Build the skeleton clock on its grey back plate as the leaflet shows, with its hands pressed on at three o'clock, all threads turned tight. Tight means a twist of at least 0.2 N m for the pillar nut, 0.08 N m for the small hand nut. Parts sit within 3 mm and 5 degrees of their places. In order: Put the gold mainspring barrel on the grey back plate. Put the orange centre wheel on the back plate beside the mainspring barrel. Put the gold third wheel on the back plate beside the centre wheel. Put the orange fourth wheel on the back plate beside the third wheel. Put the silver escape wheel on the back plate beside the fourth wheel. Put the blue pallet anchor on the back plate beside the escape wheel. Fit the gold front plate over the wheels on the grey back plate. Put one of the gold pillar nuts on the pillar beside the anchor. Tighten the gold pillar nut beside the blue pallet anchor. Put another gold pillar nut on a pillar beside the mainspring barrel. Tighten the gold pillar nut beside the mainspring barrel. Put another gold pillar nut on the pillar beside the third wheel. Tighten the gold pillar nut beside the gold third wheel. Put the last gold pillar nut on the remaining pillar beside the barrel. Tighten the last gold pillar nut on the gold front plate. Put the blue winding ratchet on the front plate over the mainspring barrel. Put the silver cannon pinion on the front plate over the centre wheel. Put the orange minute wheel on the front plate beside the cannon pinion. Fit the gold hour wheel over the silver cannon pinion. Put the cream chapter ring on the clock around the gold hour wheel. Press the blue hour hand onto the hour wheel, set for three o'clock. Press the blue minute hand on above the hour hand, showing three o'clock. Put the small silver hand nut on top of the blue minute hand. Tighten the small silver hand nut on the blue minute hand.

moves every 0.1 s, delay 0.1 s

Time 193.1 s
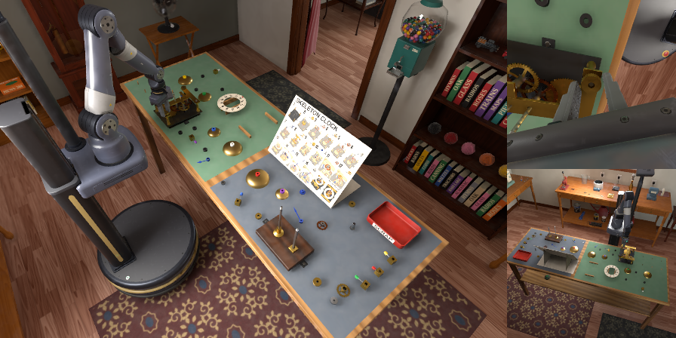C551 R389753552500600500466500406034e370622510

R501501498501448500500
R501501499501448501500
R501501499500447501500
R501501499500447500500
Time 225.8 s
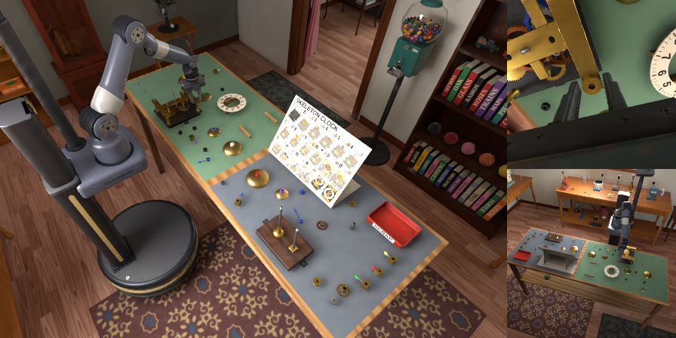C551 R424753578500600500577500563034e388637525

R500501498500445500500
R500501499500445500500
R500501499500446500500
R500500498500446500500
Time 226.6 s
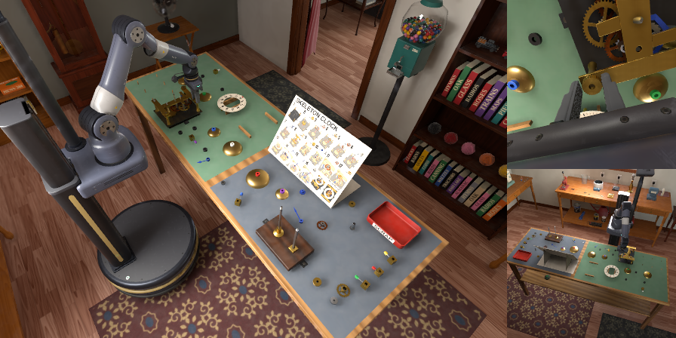C551 R424753578501600499442501581027e388637525

R501501498501551500500
R501501498500554500500
R501501498500555500500
R501501498500555499500
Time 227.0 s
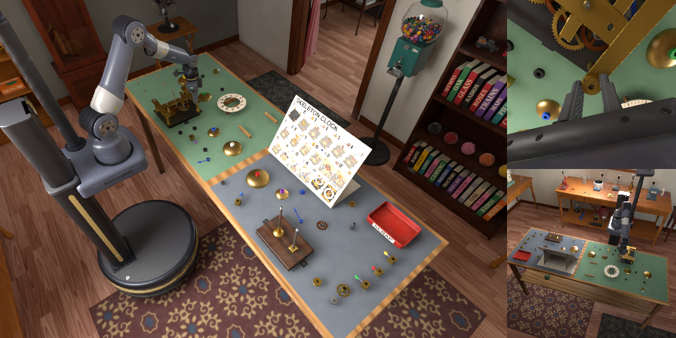C551 R424753578500600500510500599025e388637525

R501500498500555499500
R501500498500555500500
R500500498500555500500
R500500497500554500500
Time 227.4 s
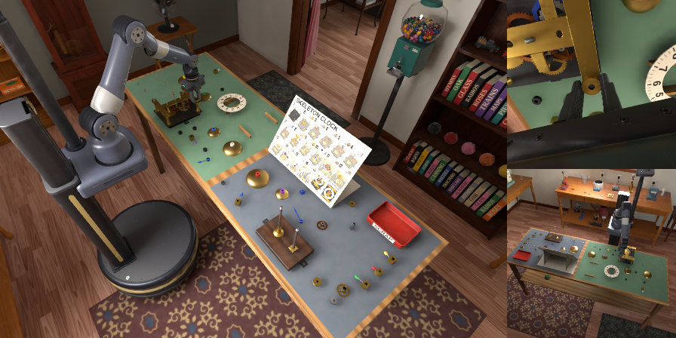C551 R424754578500600500580500561025e388637525

R500500497500555499500
R500500497500555499500
R500500497500555500500
R500500497500556500500
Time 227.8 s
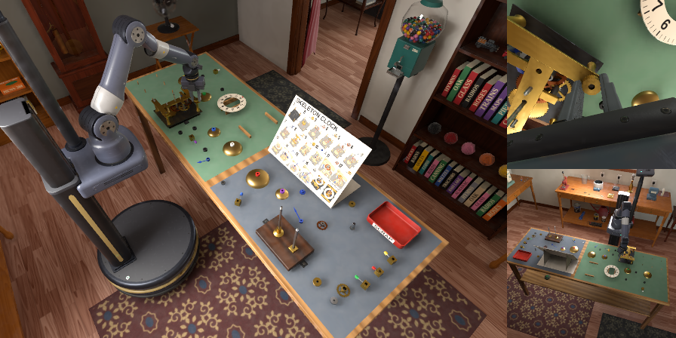C551 R424754578500600500599500484025e388637525

R500500497500554500500
R500500497500555500500
R500500497500555499500
R500500498500555499500
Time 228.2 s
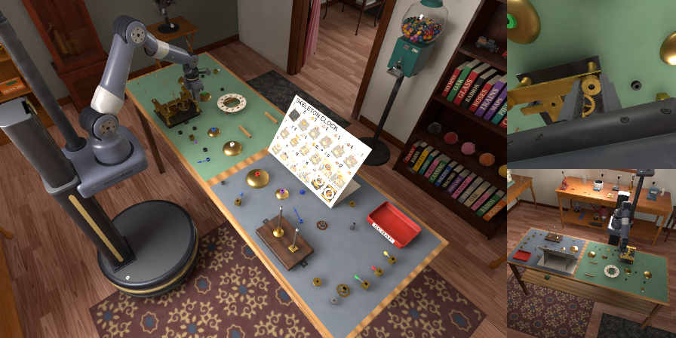C551 R424754578500600500556500417025e389637524

R500500498500555500500
R500500498500555500500
R500500498500554500500
R500500498500556500500
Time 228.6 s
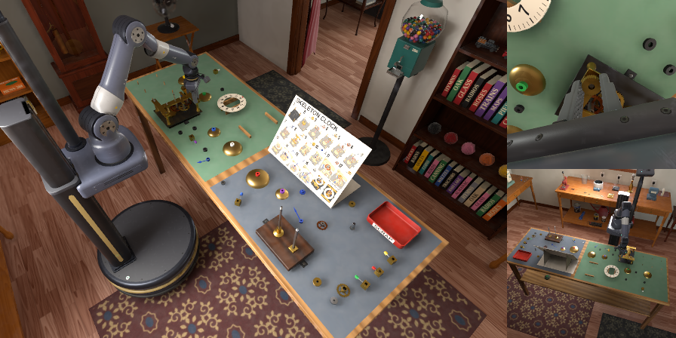C551 R424754578500600500478500402025e388637525

R500500498500555499500
R500500498500554499500
R500500498501555500500
R500500498501551500500
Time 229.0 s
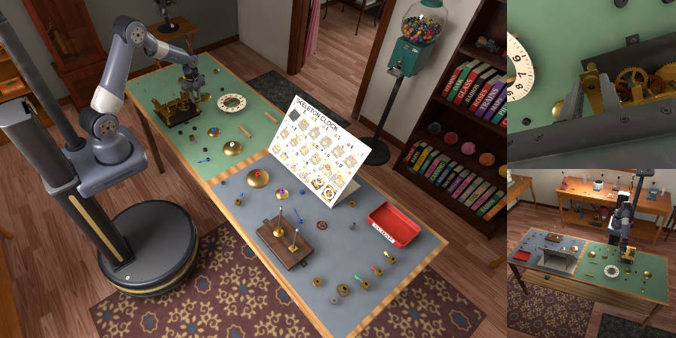C551 R424754578500600500414500449025e388637525

R500500498500533499500
R500500498500511499500
hold
hold
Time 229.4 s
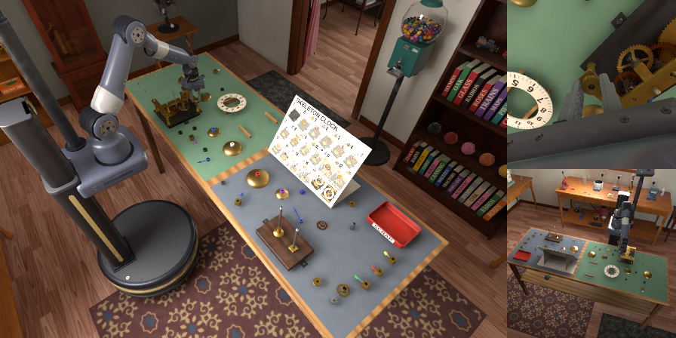C551 R424754578500600500401500486025e388637525

R500500498500477500510
R500500498500455500509
R500500499500446500500
R500500499500446500500
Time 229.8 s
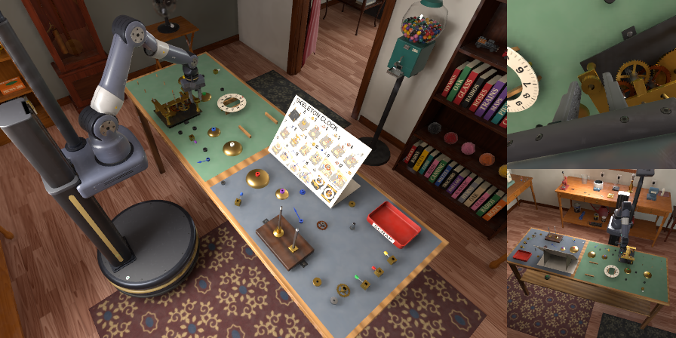C551 R424753578501600500416500446034e388637524

R500501499500446500500
R500501498500445500500
R500501498500445501500
R500500498500445501500
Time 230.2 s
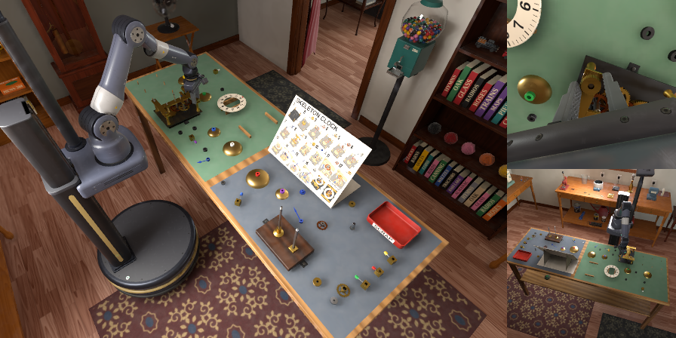C551 R424754578501600500481500402034e388637524

R500500498500445500500
R500500499500445500500
R500501499500445500500
R501501498500446500500
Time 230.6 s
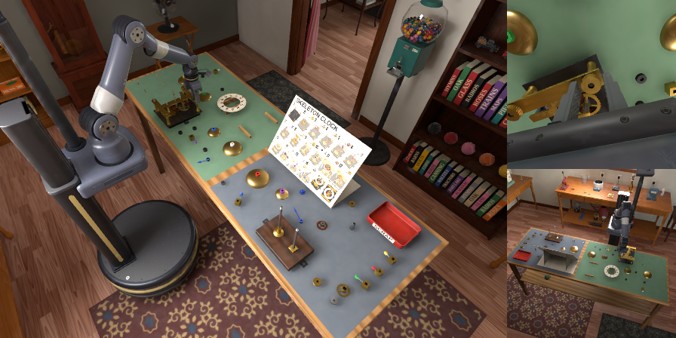C551 R424753578500600500559500419034e388637524

R501500498499446500500
R500500498499444500500
R500501499500444501500
R500501499500446501500
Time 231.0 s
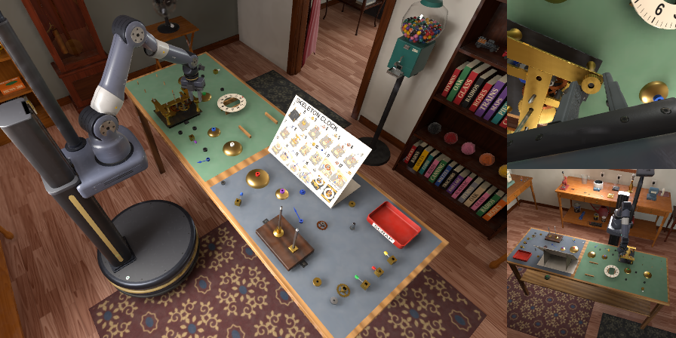C551 R424753578500600500599500488034e388637524

R500500498500446500500
R500500498500446500500
R500500498500445500500
R500501499500445500500
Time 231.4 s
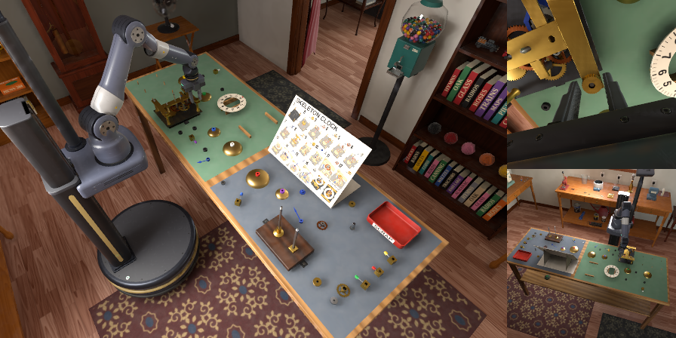C551 R424753578500600500577500564034e388637524

R500500499500446500500
R500500499500445500500
R501500498500445500500
R500501498500445501500
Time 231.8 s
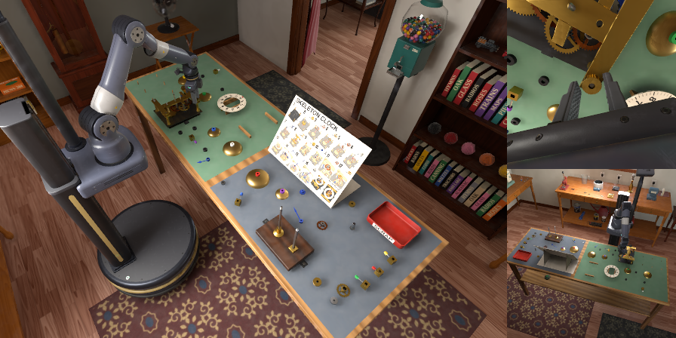C551 R424753578501600500506500600034e388637525

R500501498500446501500
R500501499500453500481
R500500499500491500500
R500500498500531500500
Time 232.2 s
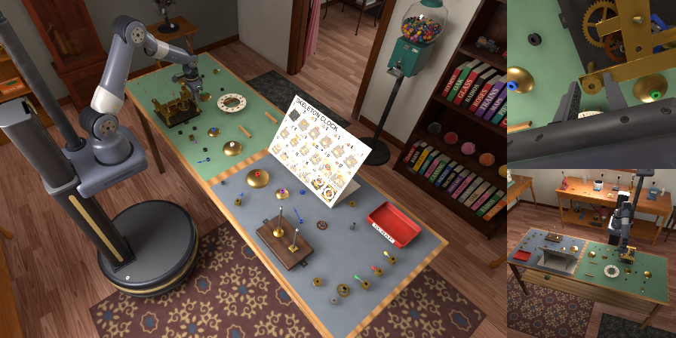C551 R424754578500600500442501581030e388637525

R501500498500551500500
R501500498500554499500
R501500498500555499500
R501500498501555500500
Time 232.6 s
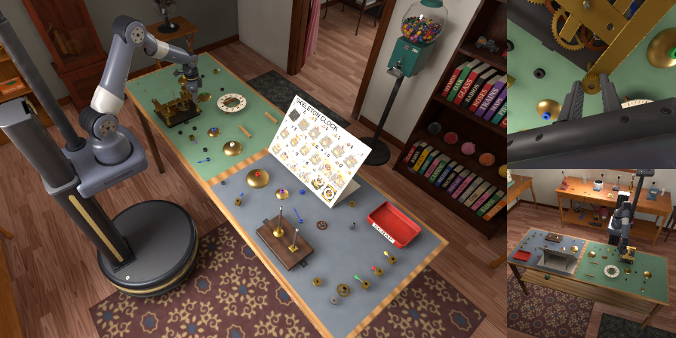C551 R424754578500600499510501600026e388637525

R500500498501556500500
R500500498500555499500
R500500498500555499500
R500500497500554500500
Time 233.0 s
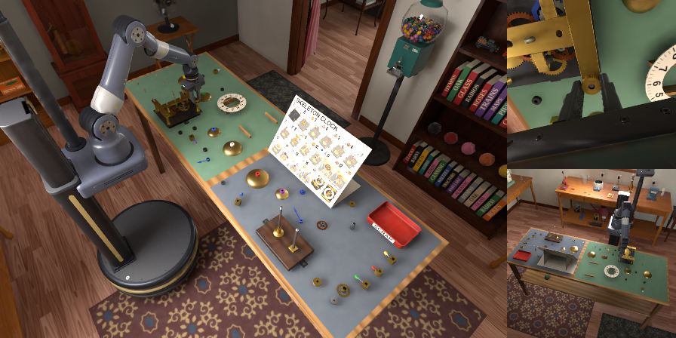C551 R424754578500600500580500561026e388637525

R500500497500555500500
R500500497500555500500
R500500497500556500500
R500500497500555500500
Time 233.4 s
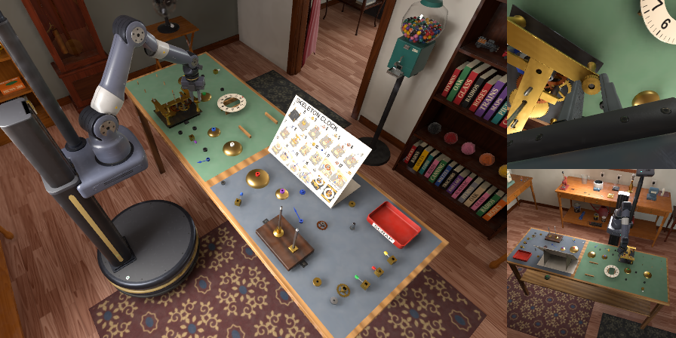C551 R424754578500600500599500483025e388637525

R500500497500554499500
R500500497500554499500
R500500497500554500500
R500500498500555500500
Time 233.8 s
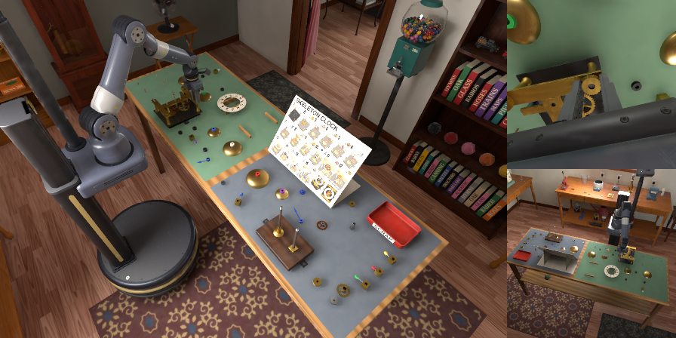C551 R424754578501600500556500417025e388637524

R500500498500556500500
R500500498500556500500
R500500498500555500500
R500500498500556500500
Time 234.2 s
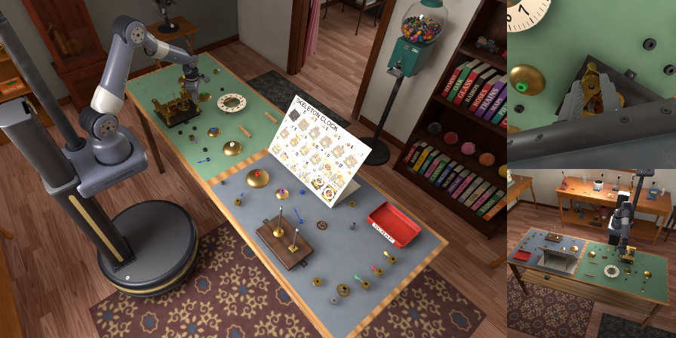C551 R424754578500600500479500402026e388637525

R500500498501557500500
R500500498501555499500
R500500498500555500500
R500500498500552500500
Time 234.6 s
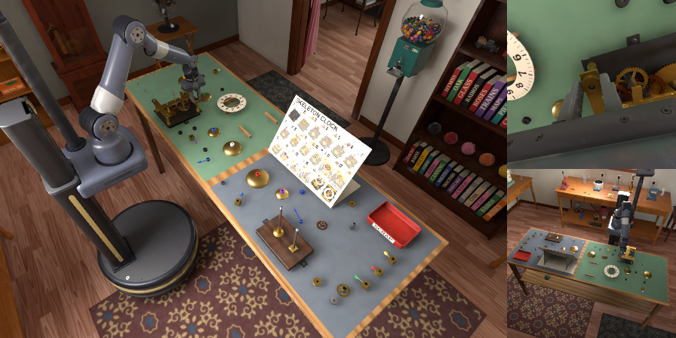C551 R424754578501600500414501449027e388637524

R500500498500533500500
hold
hold
hold
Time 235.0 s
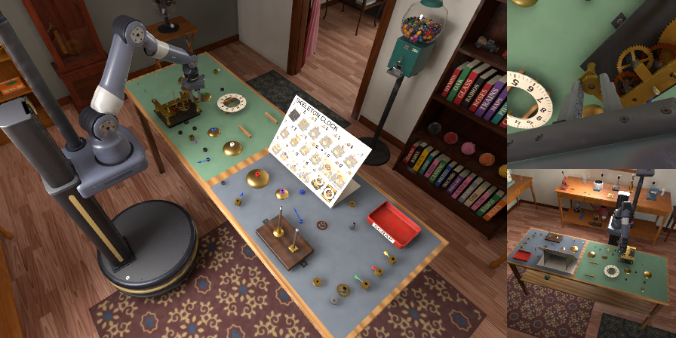C551 R424753578500600500401500485026e388637524

R500500499500520500500
R500500499500535500500
R500500499501527500500
hold
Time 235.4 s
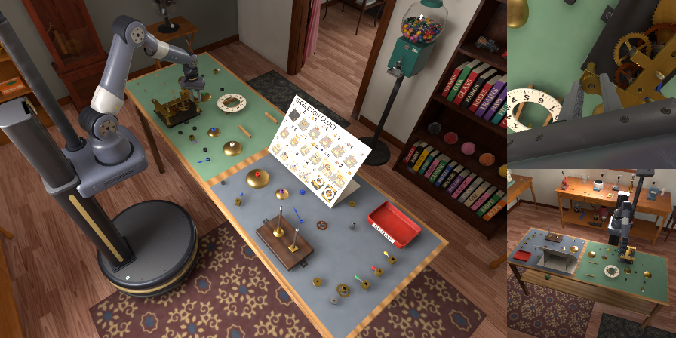C551 R424753578500600500401500515026e388637525

R500501498500503500500
hold
hold
R500501498500501500510
R500501498500501500509
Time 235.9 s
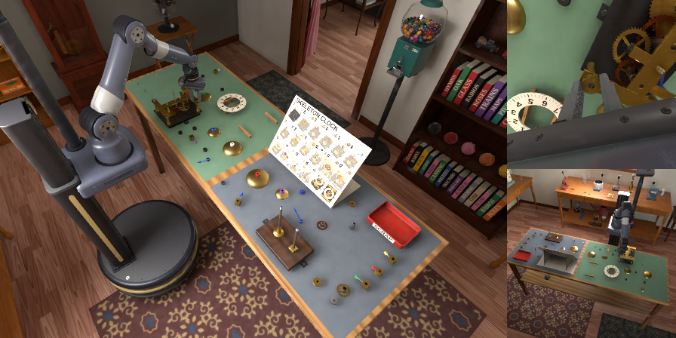C551 R424753578500600500402500518026e388637524

hold
hold
R500498498
R501488498
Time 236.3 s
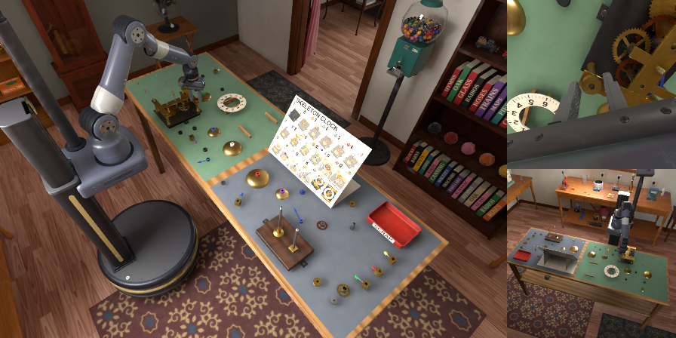C551 R424754578500600500402500519035e388637525

R502479497500498500500
R506480494501492500500
R510486491501485500500
R512490489501482501500
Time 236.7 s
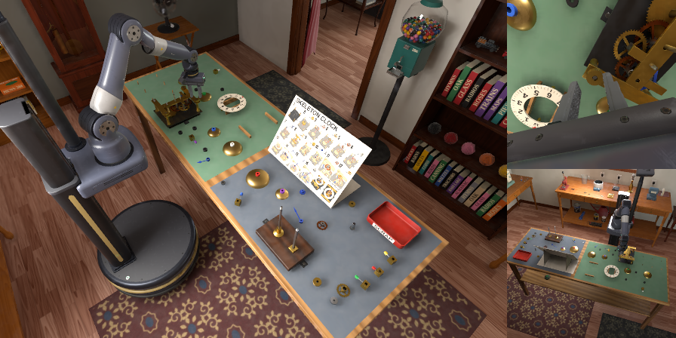C551 R426746577501600501401500511035e387634521

R512492490501481501500
R513494490501481501500
R512495490501481501500
R512495489502481501500
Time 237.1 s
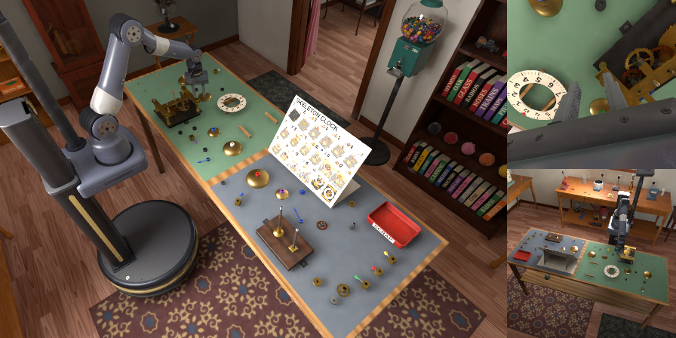C551 R431743573499600502401499483035e388633518

R512495489502481500500
R513494489502481500500
R513494489502481500500
R513494489501482500500
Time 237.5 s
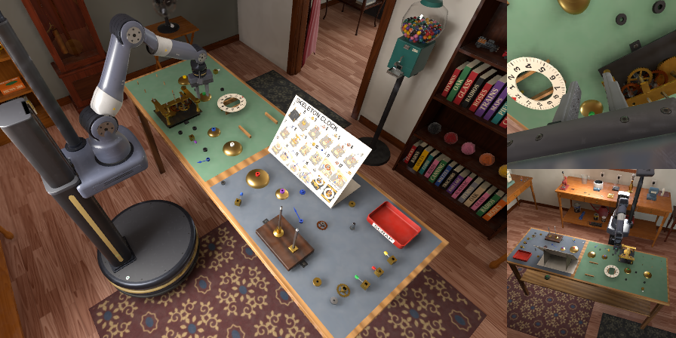C551 R436740569498600504410500456035e390632515

R512494489501481500500
R513494489502481500500
R512495490502481500500
R512495490502482500500
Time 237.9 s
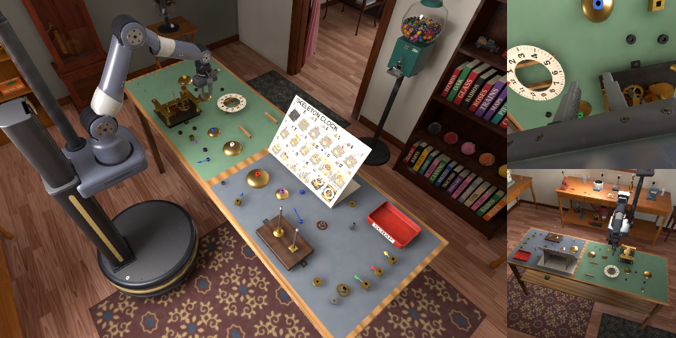C551 R442737565497600506426501433035e393632512

R512494490502482500500
R513494489502481500500
R512494489502481500500
R513495489502481499500
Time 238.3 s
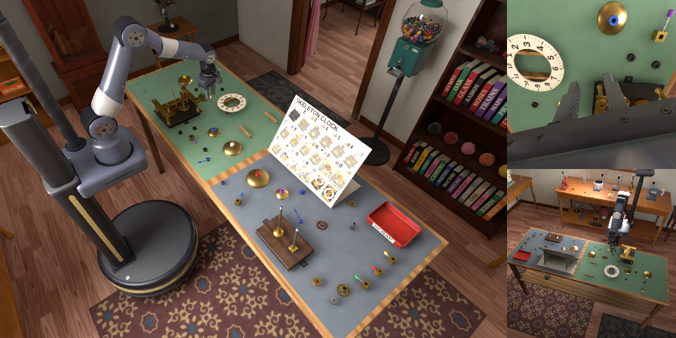C551 R447734561495600507448504415035e395632509

R512494489502481499500
R512494489502482500500
R513494490503481499500
R513495490503481499500
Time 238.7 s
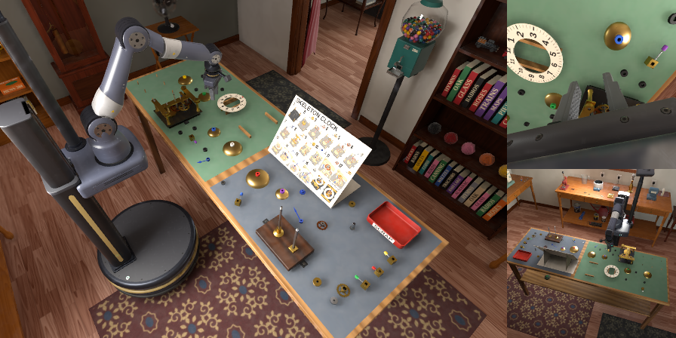C551 R453731557493599509474507404035e397632507

R512495489502482499500
R512494489502482499500
R512494489503481499500
R513494490503481499500
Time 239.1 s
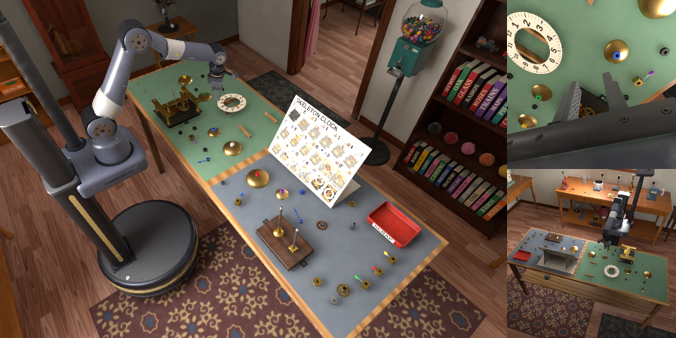C551 R458729553492599511501511401035e399633504

R513495489503481499500
R512495490503481499500
R512494489503482499500
R513494490503482498500
